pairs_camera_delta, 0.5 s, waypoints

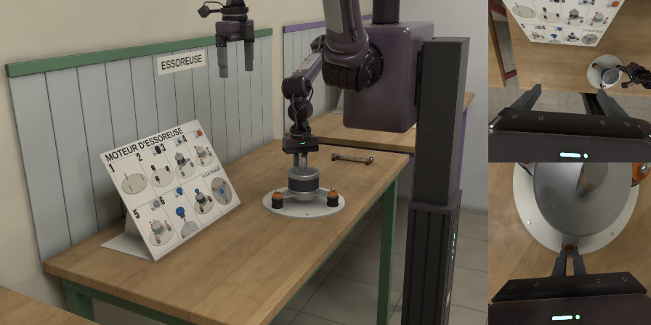R 186 31 1680, 3 95 31, -98 10 -20, 12. L -18 -237 1287, 4 95 30, 52 -28 81, 110. Base. Camera 619, -3 -95 -31

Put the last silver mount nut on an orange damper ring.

R: position x=+0 y=+2 z=+0 rotation rx=+1.7 ry=+60.3 rz=+19.3 grip=-12 | L: position x=+0 y=+0 z=+0 rotation rx=+0.0 ry=+0.0 rz=+0.1 | base forward=+0 left=+0 turn_left=+0.0
